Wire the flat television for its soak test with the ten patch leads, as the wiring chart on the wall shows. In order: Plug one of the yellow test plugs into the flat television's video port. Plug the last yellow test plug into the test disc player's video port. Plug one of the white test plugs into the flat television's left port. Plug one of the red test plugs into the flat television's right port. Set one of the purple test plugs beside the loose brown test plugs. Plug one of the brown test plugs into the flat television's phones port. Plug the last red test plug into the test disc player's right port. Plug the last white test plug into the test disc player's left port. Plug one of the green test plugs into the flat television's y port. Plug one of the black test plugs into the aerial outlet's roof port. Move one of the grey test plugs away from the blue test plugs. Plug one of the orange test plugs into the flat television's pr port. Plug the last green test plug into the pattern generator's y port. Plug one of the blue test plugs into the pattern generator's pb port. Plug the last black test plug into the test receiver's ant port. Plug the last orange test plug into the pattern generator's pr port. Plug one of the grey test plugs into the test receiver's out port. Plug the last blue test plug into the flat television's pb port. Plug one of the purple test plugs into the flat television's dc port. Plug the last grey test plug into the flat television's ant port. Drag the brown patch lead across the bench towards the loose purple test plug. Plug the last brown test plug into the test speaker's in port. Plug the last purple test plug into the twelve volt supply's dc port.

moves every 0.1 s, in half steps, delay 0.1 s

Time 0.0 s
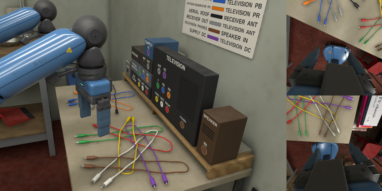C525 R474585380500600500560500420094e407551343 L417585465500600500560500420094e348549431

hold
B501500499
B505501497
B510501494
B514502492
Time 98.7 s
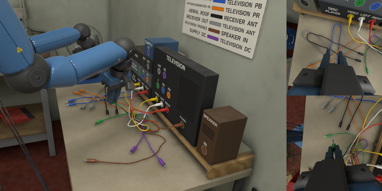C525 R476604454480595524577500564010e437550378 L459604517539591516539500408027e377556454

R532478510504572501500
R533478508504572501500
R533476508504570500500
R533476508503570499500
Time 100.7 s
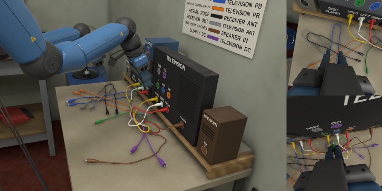C525 R509589462537591516539500408010e441545388 L459604517539591516539500408027e377556454

hold
hold
hold
hold
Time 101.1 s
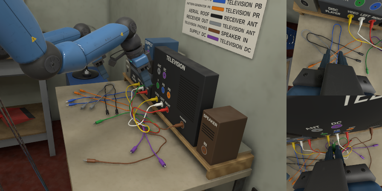C525 R509589462537591516539500408010e441545388 L459604517539591516539500408027e377556454

hold
hold
hold
hold
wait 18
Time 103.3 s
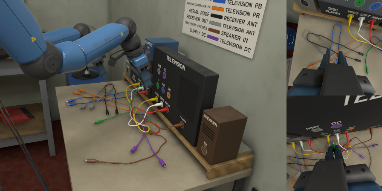C525 R509589462537591516539500408010e441545388 L459604517539591516539500408027e377556454

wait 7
R499500502 L501500498500504500500
R501508515 L507504488500516500500
R504518529501500498500 L514508475499532502500
R505522536 L521512463501548503500
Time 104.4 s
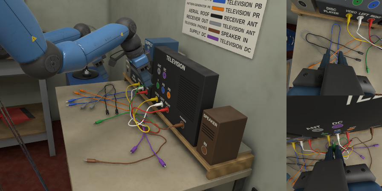C525 R509590463537591516539500408010e442545389 L460605515540591514534500406027e377556454

R506522534 L524514456501560503500
R511514526 L525516452499564504500
R518506515 L525514452499564504500
R520500510 L523516451501564503500
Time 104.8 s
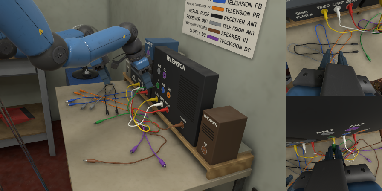C525 R511594471538591516539500408010e444541394 L465608506540592497492500400027e380556457

R519498507501500498500 L521516450501564503500
R521498508 L521514450501566503500
R524496509 L522516453501566503500
R526496510 L524516456501564503500
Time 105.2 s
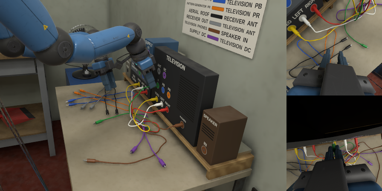C525 R514594472538591516539500408010e447538397 L470611495532593480445500416027e386555460

R532496512 L523518457501564503500
R528496511504500495500 L523518457503564503500
L522518459503562503500
R513498505 L519514469502550501500
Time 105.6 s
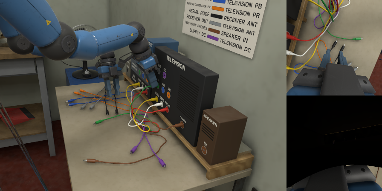C525 R516594473536592515539500408010e449536399 L474615485517594469412500453027e395553464

R506500502 L515510478500534500500
R504500501501500496500 L509506488500518500500
hold
hold
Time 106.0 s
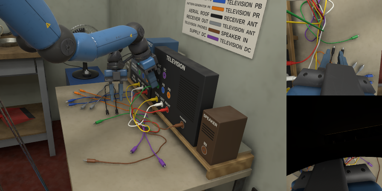C525 R516594473537591516539500408010e448538398 L477617480507594467402500479027e401551465

hold
hold
hold
hold
R506500502501500498511 L502516501490502498500
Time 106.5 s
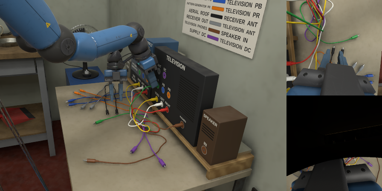C525 R516594473538591516539500408010e448538398 L477617480507594467402500479027e401551465

L504532501480504497500
L503544503474504496500
L503550503472504496500
L501542503478502496500
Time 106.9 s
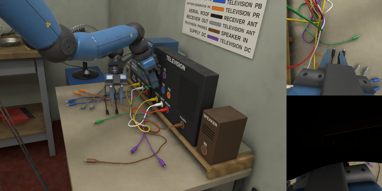C525 R516594473538591516539500408021e448537398 L477623480508589454402500482027e405549469

L499528502491500496500
L498514499496500499500
R497496497 L498502499500500500473
R488484493
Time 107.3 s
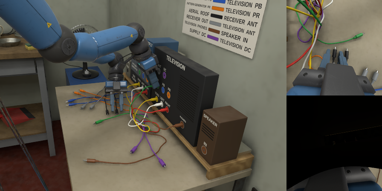C525 R516594473538591516539500408021e448537398 L477630480510583445402500483027e411545475

R472472489
R453464482 L500500500
R437464474500500500505
R427474467
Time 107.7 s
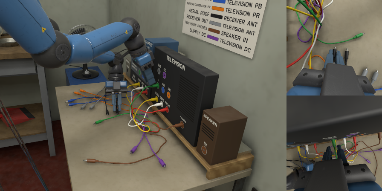C525 R510589471538591516539500408021e444541394 L477630480509583445402500483012e411545475

R419488465
R419496466
R422500468500502500500 L500496500502500501500
R437502474 L500476500512498502500
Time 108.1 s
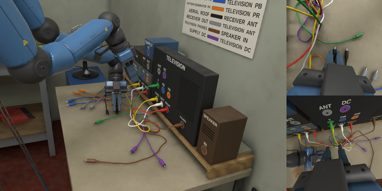C525 R493585463538591517539500408026e434549385 L477630480510583445402500483012e411545475

R456502481 L500452506522494504500
R476500489500500500500 L492442533521476506500
L486444563514456503500
L481458587504442501500
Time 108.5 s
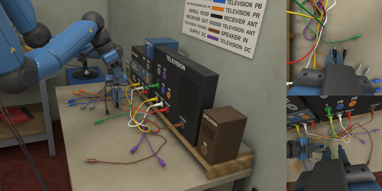C525 R483585459539591517539500408026e428552379 L477622484511590457403500474012e403550469

L478472601496434499500
L479478605493432495500
L479478605494430493500
L478478607496430494500
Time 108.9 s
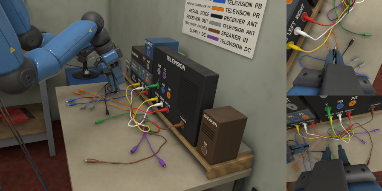C525 R483585459539591517539500408026e428552379 L472614504531589467426500433012e395552471

L478476607498432495500
L478476607498432493500
L477476609498432493500
L475478610501432492500
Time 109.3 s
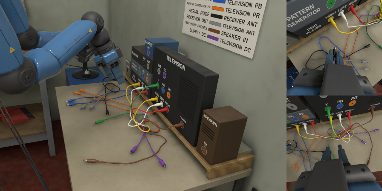C525 R483585459539591517539500408026e428552379 L467609528548586485471500404012e391552474

L477478611501432492500
L484482609501434492500
L497486602502442494500
L519498572503464497500
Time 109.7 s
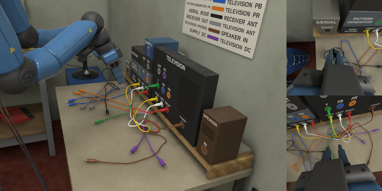C525 R483585459539591517539500408026e428552379 L463605553555583512522499402012e389551477

L535506542503484499500
L526506516
L509502504
hold
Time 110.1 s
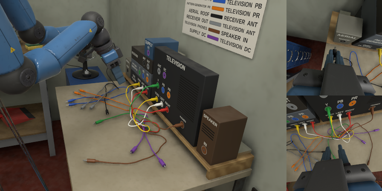C525 R483585459539591517539500408026e428552379 L467605564553582522539500408012e394548483

R498498499
hold
hold
L515512489
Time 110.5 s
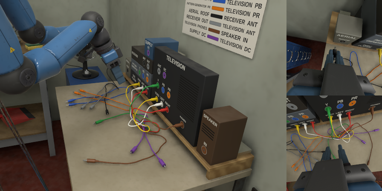C525 R483585459539591517539500408026e428552379 L467605564553582522539500408012e394548483

L528522478501498498500
L532524478501498496500
L532520483501500496500
L528512494
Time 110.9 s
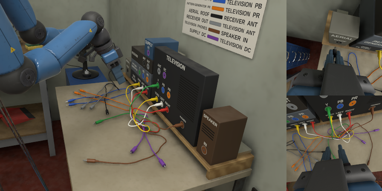C525 R483585459539591517539500408026e428552379 L472609560554581523539500408012e395548482

L525504503
L521498508
L520498510
L524496509501500498500
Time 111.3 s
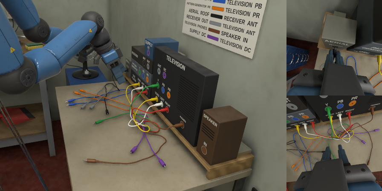C525 R483585459539591517539500408026e428552379 L478611560554581523539500408012e399546484

L528496511503500497500
L525496512
hold
L509496504
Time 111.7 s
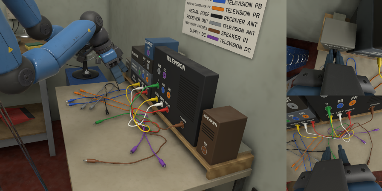C525 R482585459539590517539500408026e428552379 L479611561554581523539500408012e401545486

L502498501501500496500
L500498500
L503498499
hold
